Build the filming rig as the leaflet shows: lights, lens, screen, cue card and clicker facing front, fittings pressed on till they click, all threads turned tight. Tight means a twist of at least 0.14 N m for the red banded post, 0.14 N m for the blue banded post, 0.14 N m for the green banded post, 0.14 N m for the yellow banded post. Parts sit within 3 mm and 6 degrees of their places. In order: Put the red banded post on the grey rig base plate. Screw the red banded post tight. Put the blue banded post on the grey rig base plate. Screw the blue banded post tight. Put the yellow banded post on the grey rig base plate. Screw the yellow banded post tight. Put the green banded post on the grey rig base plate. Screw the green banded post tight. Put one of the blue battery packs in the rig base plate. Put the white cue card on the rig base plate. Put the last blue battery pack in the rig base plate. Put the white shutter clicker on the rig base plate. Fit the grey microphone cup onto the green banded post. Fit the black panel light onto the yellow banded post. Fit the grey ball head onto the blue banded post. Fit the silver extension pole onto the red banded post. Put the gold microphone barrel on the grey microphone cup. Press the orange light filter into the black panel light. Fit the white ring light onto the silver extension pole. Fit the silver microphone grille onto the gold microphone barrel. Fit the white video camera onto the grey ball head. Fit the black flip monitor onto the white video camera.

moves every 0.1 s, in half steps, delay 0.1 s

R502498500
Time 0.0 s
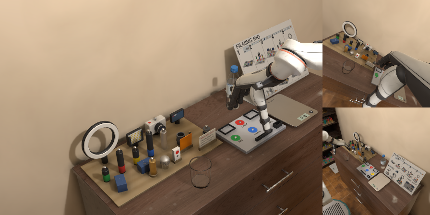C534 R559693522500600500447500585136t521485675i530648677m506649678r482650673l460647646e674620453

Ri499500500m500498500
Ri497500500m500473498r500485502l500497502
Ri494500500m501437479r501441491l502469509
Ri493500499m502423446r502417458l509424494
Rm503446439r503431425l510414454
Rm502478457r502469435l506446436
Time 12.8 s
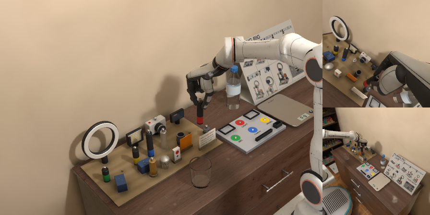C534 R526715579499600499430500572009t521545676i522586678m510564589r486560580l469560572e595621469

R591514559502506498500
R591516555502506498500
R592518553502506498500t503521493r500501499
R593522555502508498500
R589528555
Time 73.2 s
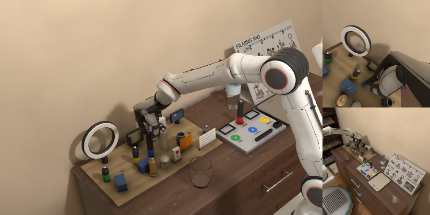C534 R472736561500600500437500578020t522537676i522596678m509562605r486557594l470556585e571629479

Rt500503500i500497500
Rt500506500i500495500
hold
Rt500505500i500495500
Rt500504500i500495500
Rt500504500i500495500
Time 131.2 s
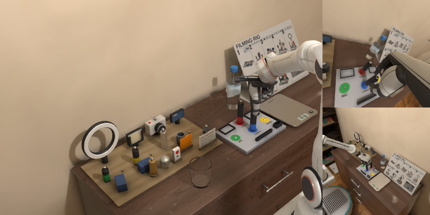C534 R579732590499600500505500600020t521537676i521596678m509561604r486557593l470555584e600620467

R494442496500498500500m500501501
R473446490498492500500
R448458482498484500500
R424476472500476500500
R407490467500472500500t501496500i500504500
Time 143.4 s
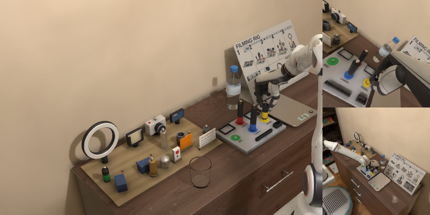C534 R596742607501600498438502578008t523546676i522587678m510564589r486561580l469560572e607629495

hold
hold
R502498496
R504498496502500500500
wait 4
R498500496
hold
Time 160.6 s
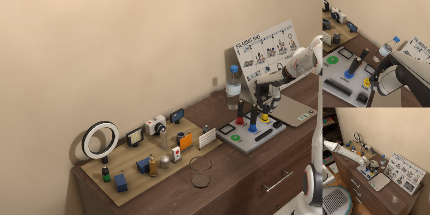C534 R596744607500600500438500578011t522543676i522590678m510563598r486559588l469557579e608629495

Rt485505500i514496500
Rt485508500i515492500
Rt491508500i509492500
Rt499508500i502492499
Rt505509499i496491498
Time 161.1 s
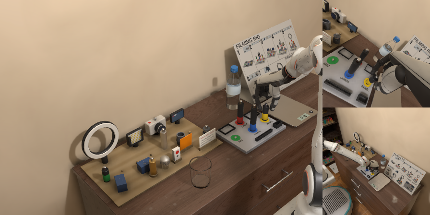C534 R596744607500600500438500578003t504549676i540584678m510563598r486559588l469557579e608629495

Rt507509499i494491498
Rt507505500i495494499
Rt508505499
Rt509504499i495495498
Rt510504498i494495497
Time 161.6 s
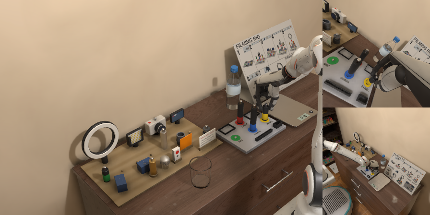C534 R596744607500600500438500578000t507552676i536581679m510563598r486559588l469557579e608629495

R502500498500500498500t512505498i493495497
Rt512506498i493494497
Rt511507498i493493497
Rt510508497i494492497
Rt508509497
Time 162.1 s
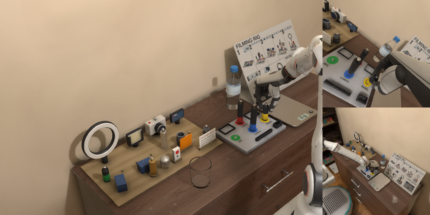C534 R596744607500600500438501578007t517546677i526587678m510563598r486559588l469557579e608629495

Rt503499500i498501500
Rt501496500i500504500
Rt499496500i501504500
Rt494498500i506502500
Rt487503500i512498500
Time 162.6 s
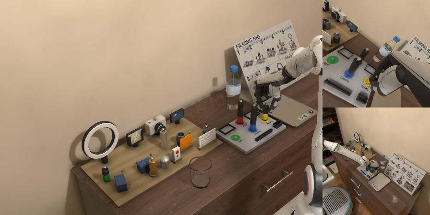C534 R597744607501600500438501578013t522542676i522591678m510563598r486559588l469557579e608629495

Rt484507500i515493500
Rt488509499i512491499
Rt495508499i504492499
Rt503509499i498492498
Rt507509499i495491498
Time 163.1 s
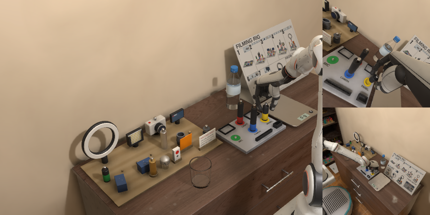C534 R597744607501600500438501578001t504551676i540583678m510563598r486559588l469557579e608629495

Rt508505500i495493499
hold
Rt508504500i495494498
Rt509504499i494495497
Rt511504498i493495497
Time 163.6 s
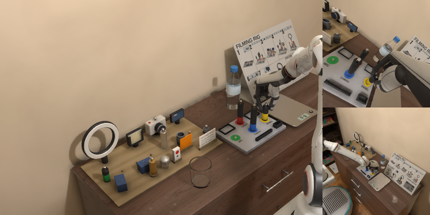C534 R596744607501600500438501578000t507552676i536582679m510563598r486559588l469557579e608629495

Rt512504498i493494497
Rt511505498i493493497
Rt511507498i494492497
Ri496491497
Rt504500500i497500500
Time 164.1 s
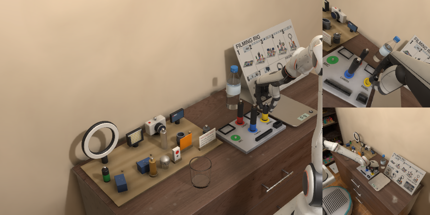C534 R597744607501600500438501578007t518546677i525587678m510563598r486559588l469557579e608629495

Rt502497500i499502500
Rt501496499i500504499
Rt497497499i504502499
Rt490500500i510500500
Rt484505500i514495500
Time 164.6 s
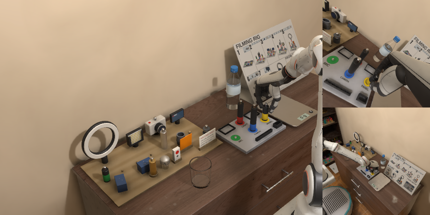C534 R597744607501600499438501578013t521542676i523591677m510563598r486559588l469557579e608629495

Rt485508500i514492500
Rt492509500i507492500
Rt501509499i500492499
Rt506510499i495491498
Rt507508499i495491498
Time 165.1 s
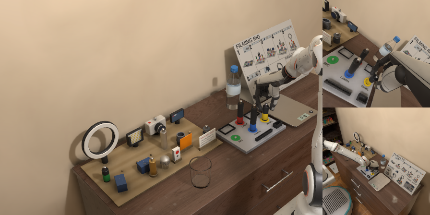C534 R597744607501600499438501578000t504552676i539582678m510563598r486559588l469557579e608629495

R500500498t508504500i496493498
Ri495494498
Rt509503499i494495498
Rt511504498i494495497
Rt512504498i493494497
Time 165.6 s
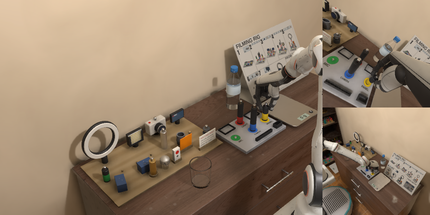C534 R596744607501600500438501578000t507551676i535583679m510563598r486559588l469557579e608629495

Rt512506498i493494497
Rt512507498i494492497
Rt510508498i495492498
Rt508509498
Rt503498500i498501500
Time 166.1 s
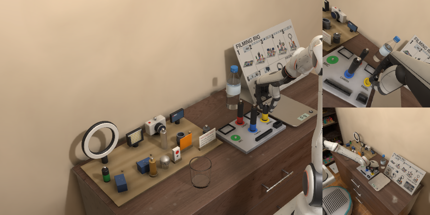C534 R597744607501600500438501578008t519546677i524588678m510563598r486559588l469557579e608629495

Rt502496499i500504499
Rt500496499i502503499
Rt493499500i507501500
Rt486503500i513497500
Rt483507500i515493500
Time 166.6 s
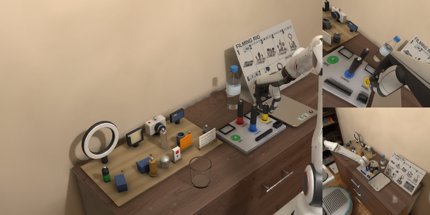C534 R596744607501600499438501578013t520542676i525591678m510563598r486559588l469557579e608629495

Rt488508500i510492500
Rt497509500i503492500
Rt505510499i497491498
Rt508510499i495491498
Rt508505500i495493498
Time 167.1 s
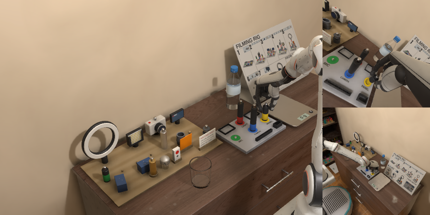C534 R596744607501600499438501578000t505553676i539581678m510563598r486559588l469557579e608629495

Ri495494498
Rt509504499i495494497
Rt510504498i494495497
Rt512504498i494494497
Rt511504498i493494497
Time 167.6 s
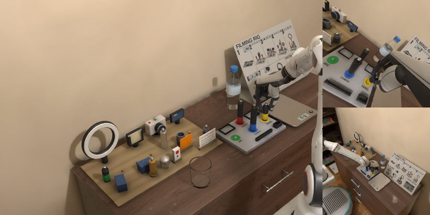C534 R596744607501600499438501578001t509551676i534584678m510563598r486559588l469557579e608629495

Rt511505498i493493497
Rt511507497i494492497
Rt509508498i496491498
Rt503499500i497500500
Rt502497500i499503500
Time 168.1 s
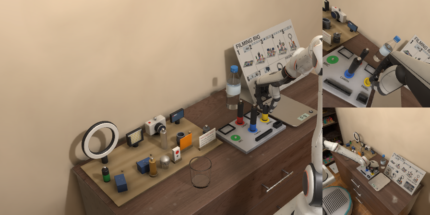C534 R597744607501600500438501578008t521546676i523588678m510563598r486559588l469557579e608629495

Rt500496499i500504499
Rt495498499i505502499
Rt488501500i511499500
Rt484506500i515494500
Rt486508500i513492500
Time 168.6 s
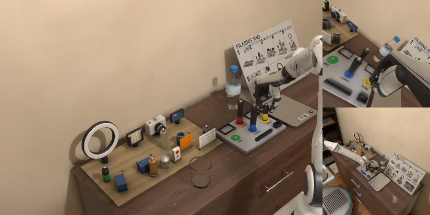C534 R596744607501600500438501578013t516542676i528591678m510563598r486559588l469557579e608629495

Rt494509500i506492500
Rt502509500i499492499
Rt507510499i495491498
Rt508506500i495493498
hold
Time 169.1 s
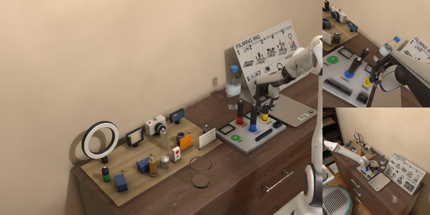C534 R596744607501600499438501578000t506553676i538581678m510563598r486559588l469557579e608629495

Rt508504499i495494498
Rt510504499i495495498
Rt511504498i493495497
Rt511504498i493494497
Rt512505498i493493497
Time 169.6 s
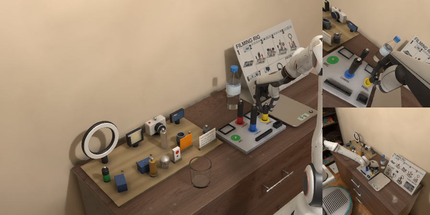C534 R596744607501600500438501578002t510550676i533584679m510563598r486559588l469557579e608629495

Rt511506498i494492497
Rt509508497i495491497
Rt504500500i496500500
Rt502498500i498502500
Rt502496500i500504500
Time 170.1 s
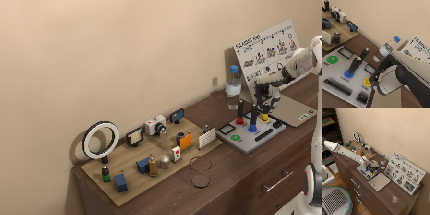C534 R597744607501600500438501578009t521545676i522588678m510563598r486559588l469557579e608629495

Rt498497499i503503499
Rt491500499i509500499
Rt485504500i514496500
Rt484508500i514493500
Rt491508500i509492500
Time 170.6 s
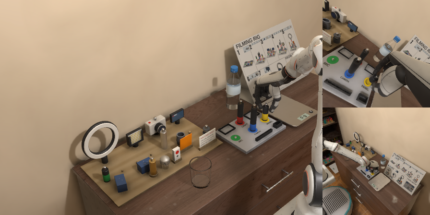C534 R597744607501600500438501578012t513543676i531590678m510563598r486559588l469557579e608629495

Rt499509499i501492499
Rt506509499i496491498
Rt507509499i494491498
Rt508505500i496493498
Ri496494498
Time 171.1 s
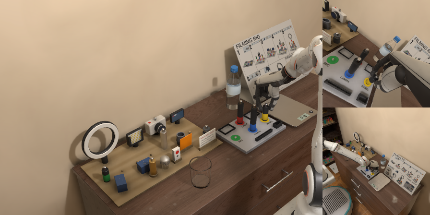C534 R596744607501600499438501578000t506553676i537581678m510563598r486559588l469557579e608629495

Rt509504499i495495498
Rt510504499i494495498
Rt512504498i493494497
Rt512505498i493494497
Rt512507498i493493497
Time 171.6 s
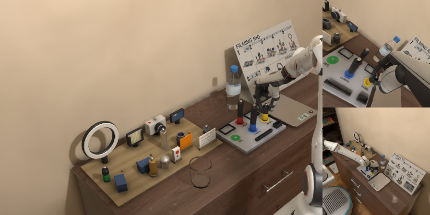C534 R596744607501600500438501578004t511549676i531585679m510563598r486559588l469557579e608629495

Rt510508497i494492497
Rt508509497
Rt503499500i498501500
Rt502496500i500504500
Rt500496500i501504500
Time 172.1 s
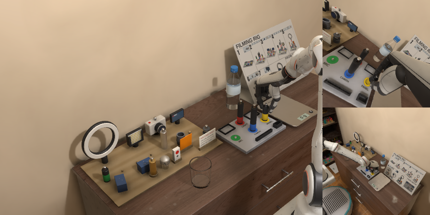C534 R597744607501600500438501578009t521545676i522588678m510563598r486559588l469557579e608629495

Rt494498500i506501500
Rt487502500i512498500
Rt483507500i515493500
Rt488509500i512492500
Rt496509499i505492499
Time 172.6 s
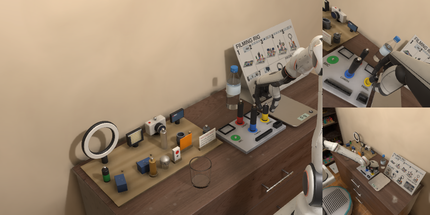C534 R596744607501600499438501578010t509544677i534588678m510563598r486559588l469557579e608629495

Rt504509499i498491498
Rt507509499i494491498
Rt508505500
Ri496494498
Rt509504499i496494497
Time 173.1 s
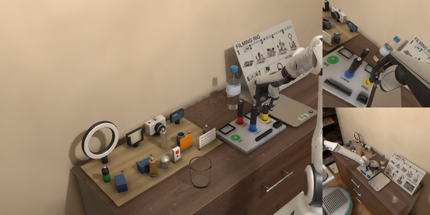C534 R596744607501600499438501578000t506553676i537581678m510563598r486559588l469557579e608629495

Rt510504498i495495497
Rt511504498i493495497
Rt512505498i492494497
Rt512506498i493493497
Rt511508498i494492498
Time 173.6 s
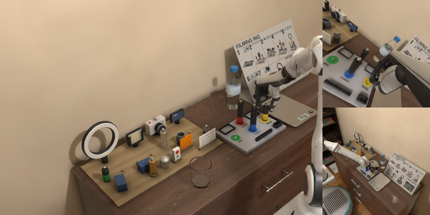C534 R596744607501600500438501578005t513548676i530586678m510563598r486559588l469557579e608629495

R500498498i496491498
Rt504500500i497500500
Rt502497499i498503499
Rt501496499i499504499
Rt497497500i503503500
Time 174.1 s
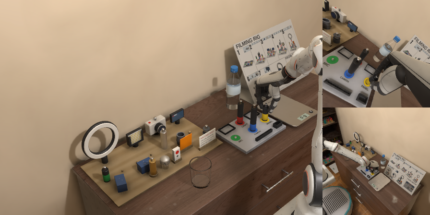C534 R597744607501600500438501578010t521544677i522589678m510563598r486559588l469557579e608629495

Rt490500500i510500500
Rt484505500i515495500
Rt485509500i514492500
Rt492509500i507492500
Rt501509499i500492499
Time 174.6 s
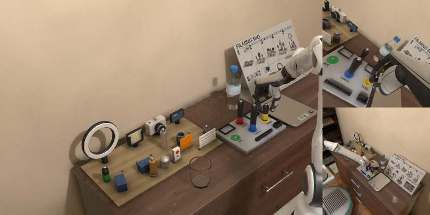C534 R596744607501600499438501578007t506546676i537587678m510563598r486559588l469557579e608629495

Rt507510499i496491498
Rt507509499i495491498
Rt508505500i496493498
Ri495494498
Rt510504499i495495497
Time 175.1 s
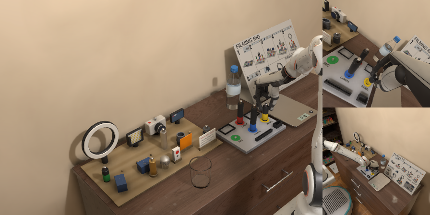C534 R596744607501600500438501578000t506553676i537581678m510563598r486559588l469557579e608629495

Rt511504498i494495497
Rt512504498i493494497
Rt511504498i492494497
Rt511506498i493493497
Rt510508498i495492498
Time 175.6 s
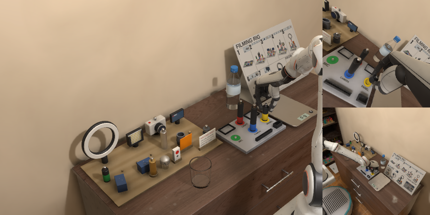C534 R596744607501600500438501578005t514548676i528586678m510563598r486559588l469557579e608629495

Ri498491498
Rt503498500i499501500
Rt501496499i499504499
Rt499496499i501504499
Rt493499500i507501500
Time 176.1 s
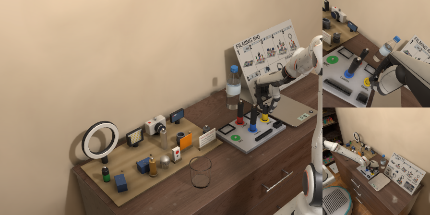C534 R597744607501600500438501578011t522544677i522589678m510563598r486559588l469557579e608629495

R500500498t486503500i513497500
Rt484508500i515493500
Rt489509500i511492500
Rt497509500i503492500
Rt505509499i497491498
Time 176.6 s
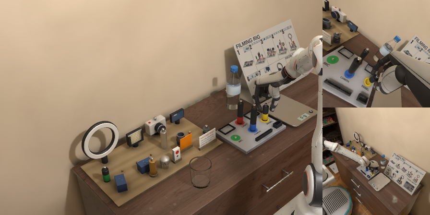C534 R596744607501600499438501578004t504548676i539585678m510563598r486559588l469557579e608629495

Rt507509499i494491498
Rt508505499i496493498
Ri496494498
Rt509504499i495495497
Rt510504499i494495497
